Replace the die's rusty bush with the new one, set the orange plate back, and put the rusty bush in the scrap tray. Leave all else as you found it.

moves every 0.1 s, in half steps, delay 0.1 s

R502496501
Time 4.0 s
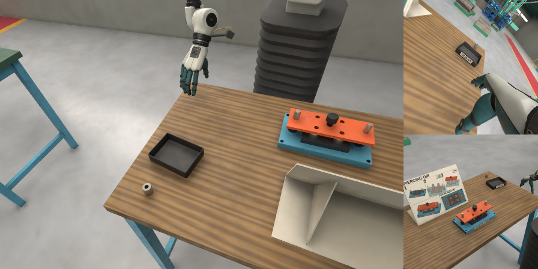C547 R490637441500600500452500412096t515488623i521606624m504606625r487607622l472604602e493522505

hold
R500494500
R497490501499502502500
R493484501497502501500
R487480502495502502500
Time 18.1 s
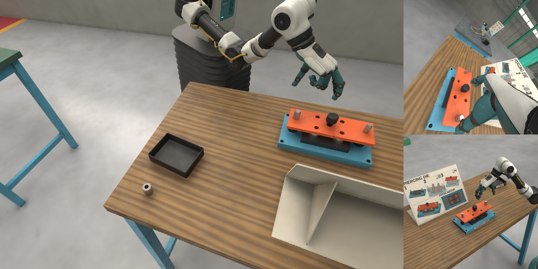C547 R577614395502600496580496441096t515488623i523606624m506606625r490539570l478538562e531621461

R505500498500502500500t500512501i500485501m500488500
R514506491500506500500m500488500
R529516479498514499500t500512500i501489500m500488500
R543526466498522499500t500511500i501489500m500488500
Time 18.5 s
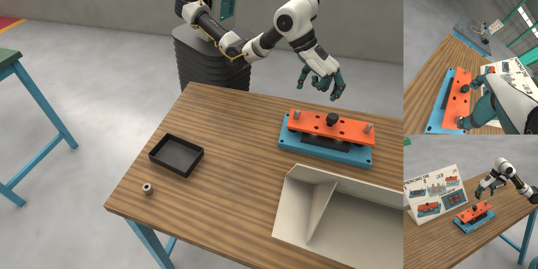C547 R580616392502600496577496437076t515501624i523590625m506593625r490540567l479539559e532619462

R550532461500526500500t500513500i500488500m500488500
R551532460500526500500t500507500i500496500
R540524467498522499500t500509500i500498500r500500499
R525514479496514500500t500501500i500498500m500498500
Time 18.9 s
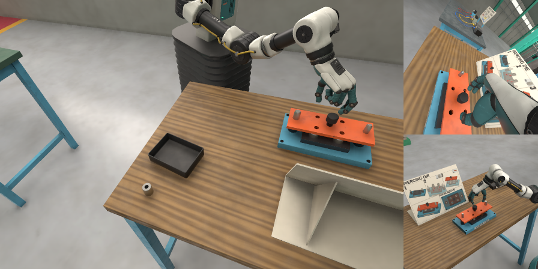C547 R590623384501600496565497424054t515513624i524581626m506581625r490540566l479539559e536613463

R511504492496508500500t500503500i500497500m500497500
R504500500t501512498i499493499m500492498r500500499l500500499
Rt500501500i500499500m500498500r499500500l500500501
R501496503500500500500t500498500l500500501
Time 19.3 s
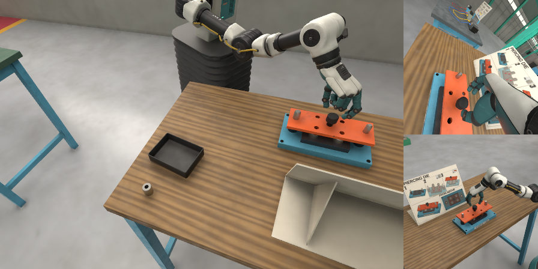C547 R592624382501600495563495422040t516521624i523575625m506576624r490540566l479539559e537612463

Rt499495501r500500501
hold
hold
R499508502
R499522502501500498500
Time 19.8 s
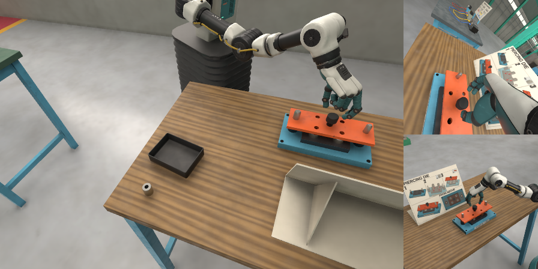C547 R592624382501600495563496422047t515516625i524578626m506578625r490540567l479539560e537612463

R499540502
R498548504
R500544504
R500528504
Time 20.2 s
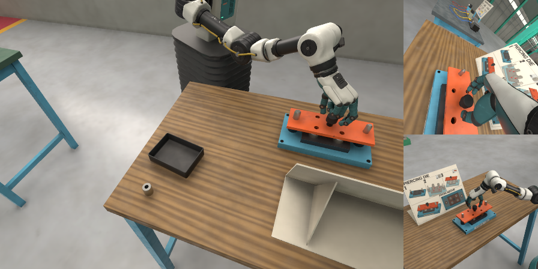C547 R592633382501600496563496422047t515516625i524578626m506578625r490540567l479539560e536618464

R500512504
hold
R501496503
Rt500506500i500495500m500495500
hold
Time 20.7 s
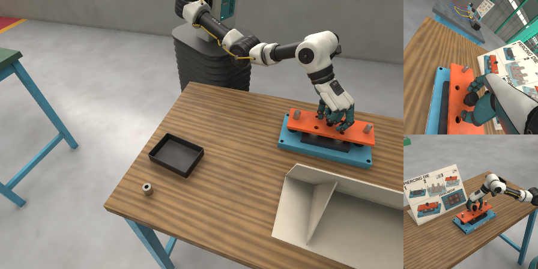C547 R592636382502600496563496422047t515516625i524578626m506578625r490540567l479539560e536619465

Rt500506500i500494500m500495500
Rt500505500i500494500m500495500
Rt500505500i500494500m500495500
Rt500505500i500494500m500495500
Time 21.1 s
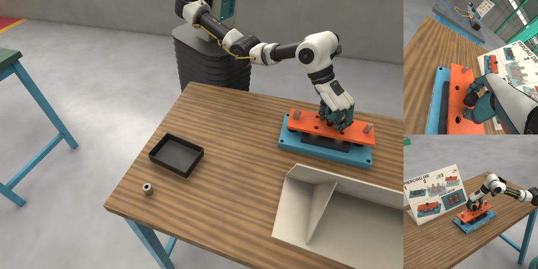C547 R592636382502600496563496422032t515523625i524569626m506570625r490540567l479539560e536619465

Rt500505500i500494500m500495500
Rt500505500i500494500m500495500
Rt500501500i500494500m500495500
Ri500499500m500495500
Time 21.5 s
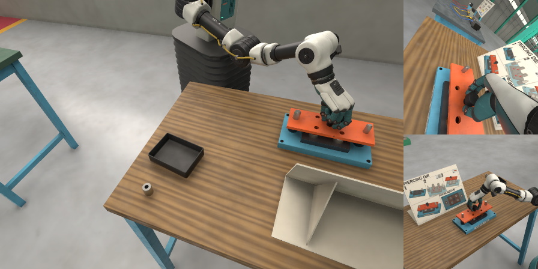C547 R592636382502600496563496422021t515528625i524563626m506564625r490540567l479539560e536619465

Rm500495500
Rm500497500
Rt501510497i499492498m500497498r500500499l500500499
Rt501518495i498488497m500494497r500500497l500500497
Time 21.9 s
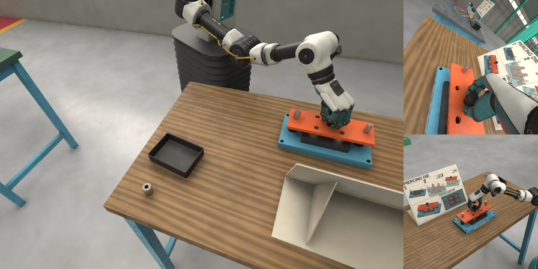C547 R592636382501600496563496422018t515528625i524562626m506560626r490540566l479539560e536619465

Rm500494497l501500497
Rr500500497
Rr500500497l501501498
Rt502516495i498490496r500500497l501500498
Rm500494497r500500497l500500498
Rr500500497l500500498
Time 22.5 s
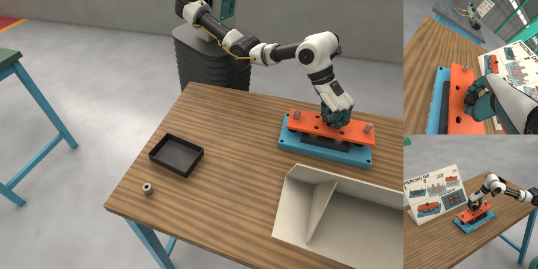C547 R592637382501600496563496422015t515530624i524561625m506559625r490540560l479540554e536619465

Rt502517495i498489497l500500498
R501490503r500501497l500501498
R499488502l500501498
Rt502519494i498488496m499493497
Rt502521493i498487495m499492496r499501499l500501499
hold
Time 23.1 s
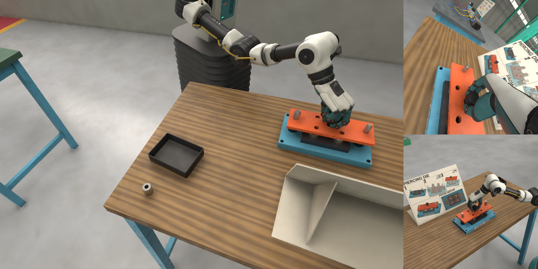C547 R592637382501600496563496422014t515530624i524560625m506559624r490541557l478542551e536619465

Ri498488496r500502499
R499484502m500493497
R499474502
R499460502
R501442503
R500430504
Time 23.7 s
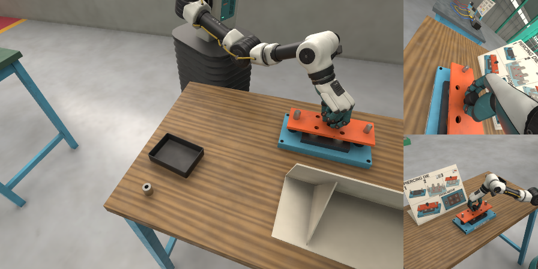C547 R592635382501600497563497422015t515530624i525560626m506559625r490543556l478542551e536617464

R500426504
R495416504
R489418508498496499500
R474430515498492499500
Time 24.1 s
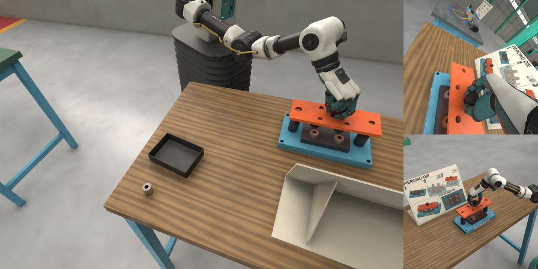C547 R591622382501600496563496422015t515530624i525561626m506559625r490543556l478542551e537610462

R449460527500484500500
R427482533500478500500
R408496539500472500500
R401502544500470500500
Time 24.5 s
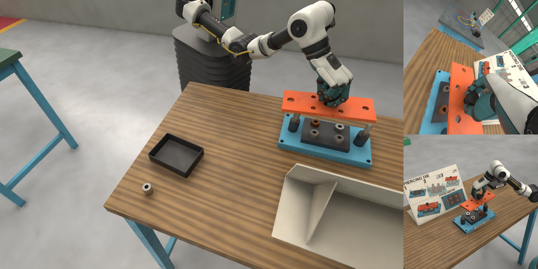C547 R580618387502600496572495431015t515530624i525561626m506559625r490543556l478542551e530620460

R397504547500468500500
R400504546500468500500
R398504545500468500500
R401504544502468501500
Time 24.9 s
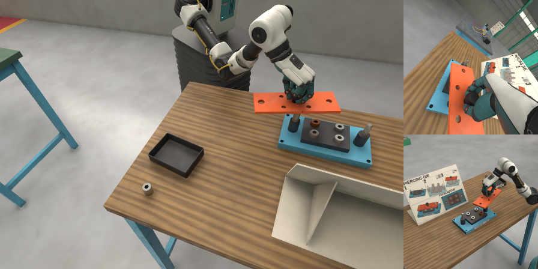C547 R559621396503600495585495448015t515530624i525561626m506559625r490543556l478542551e512634456

R398506545502468501500
R399506543502470501500
R401512544502470501500
R409520542502472501500
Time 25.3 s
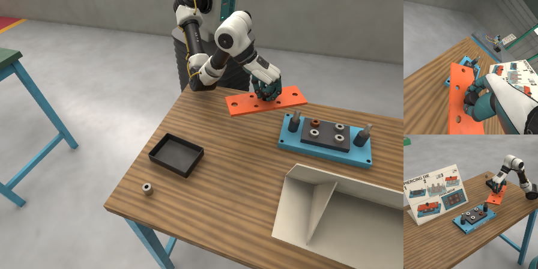C547 R538625404503600495595495468015t515530624i525561626m506559625r490543556l478542551e479639452

R418538538503474499500
R427554533503478499500
R447568526503484499500
R464574519503490499500
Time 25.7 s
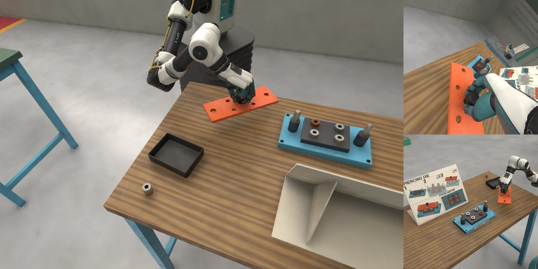C547 R522636411504600496599496486015t515530624i525560626m506559625r490543556l478542551e442631458

R483566511503494499500
R493546505
R498526504
R498510504
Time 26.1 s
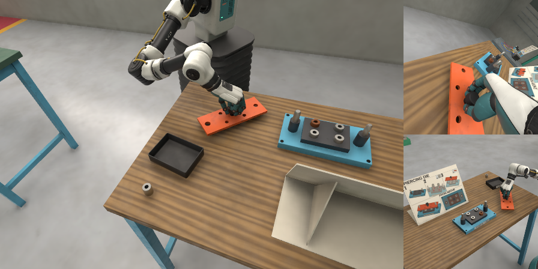C547 R519651413504600498599496490015t515530624i525561626m506559625r490543556l478542551e435630463

R498496504
hold
hold
hold
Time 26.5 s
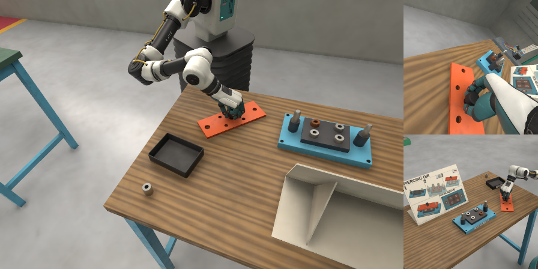C547 R518653413504600498599496489015t515531624i525561626m506559625r490543556l478542551e435631464

hold
hold
R503488504
hold
hold
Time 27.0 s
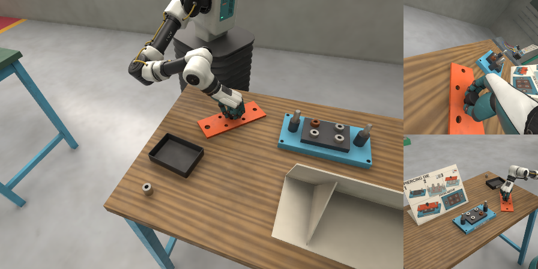C547 R519653413504600498599496489015t515531624i525561626m506559625r490543556l478542551e435631464

hold
R500496504t501515495i498491497m500494497
R500494504t500504499i499497499m500498499
Rt500499500i500502500m500502500
R501492503t500497500i500503500m500503500
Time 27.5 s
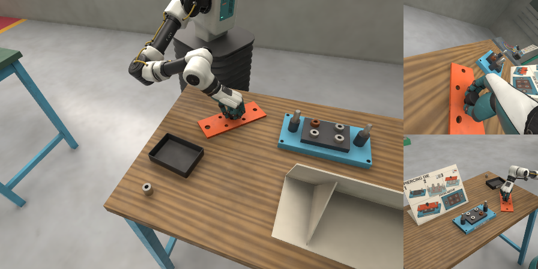C547 R519654413504600497599495489016t515530624i525561626m506560625r490543556l478542551e435631464

R501490503t500495500i500506500m500506500
Rt501484500i500516499m500518499r500498503l500498504
R499494502t501483500i499516499m500519499r500498506l500499503
R499494502t500491500i499509500m500512500r500498505l501498506
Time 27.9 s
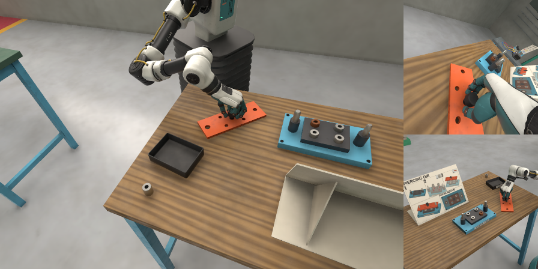C547 R519652413504600497599495489040t515518624i525573626m506574625r490541558l478540553e435631464

R501486503t500501500m500501500
R501472503i499499500r500500502l501499504
R501450503m500497500r500500502l500500502
R504430502r500500502
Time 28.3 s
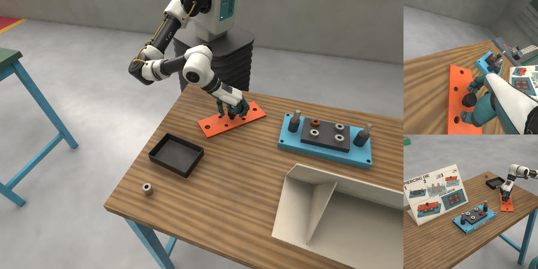C547 R519649413504600498599496489048t515515624i524578626m506579625r490540563l479539558e435629462

R517424498500502500500r500500502l500500501
R536434492500504500500r500500502
R557454483500506500500t500506500i500497500m500498500
R573468478500508500500t500503500m500497500
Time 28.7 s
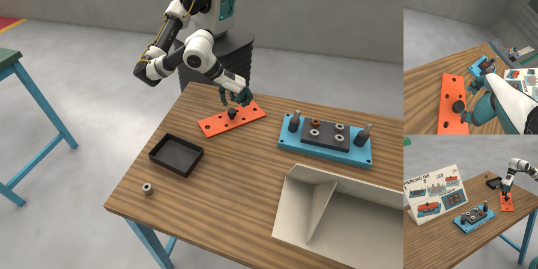C547 R523635411505600497599495487047t515516624i524578625m506578625r490540565l479539560e452635456

R586476476499510502500t500508499i500496500m500496500l500500499
R594476473499510502500t500501500i500499500m501500500l501500500
R599476472499510502500t500498500m501500500l501500500
R600476470500512500500m500501500l500500501
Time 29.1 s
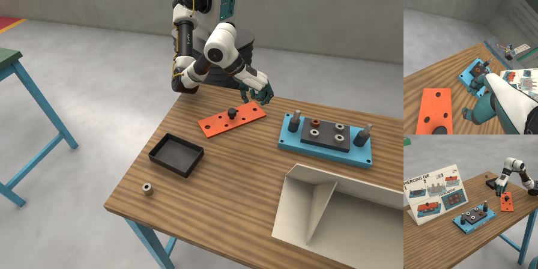C547 R542631405504600498598495481038t515522624i524574625m507575625r490540566l479539559e489640454

R601476473500512500500t500498500
R599476472499512502500
R600478470499512502500
R601480468497512501500
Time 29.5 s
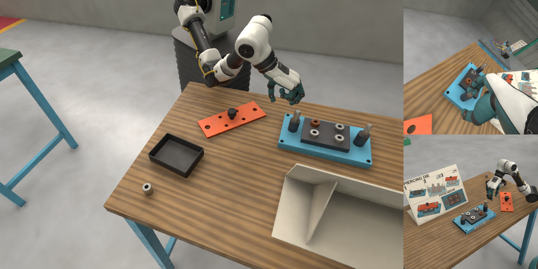C547 R563626399504600499596496473041t515519624i524575625m506575625r490540566l479539560e515630456

R593494471497510501500
R584514475498510499500
R563540480498508499500
R542558486498506499500
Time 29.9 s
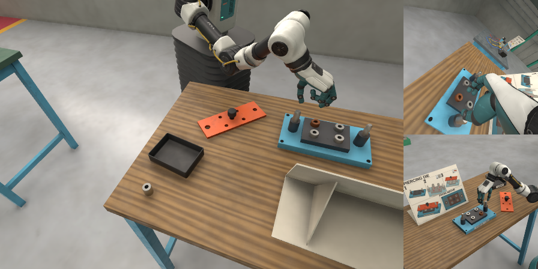C547 R582627393503600500594497466041t515519624i524575625m506575625r490540566l479539560e527621459

R520558493
R505542498
R500522500
R501506503
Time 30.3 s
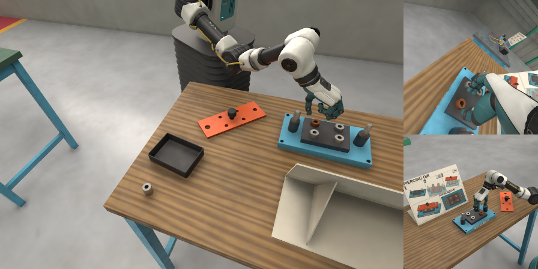C547 R585637391503600499593497465041t515519624i524575625m506575625r490540566l479539560e527625460

hold
hold
hold
hold
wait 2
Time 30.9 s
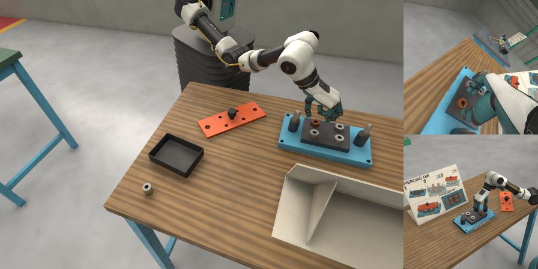C547 R586638391504600499593496464041t515519624i524575625m506575625r490540566l479539560e527625461

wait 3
R498504504
R498512504499502502500
R500522504
R502528505
R500526504
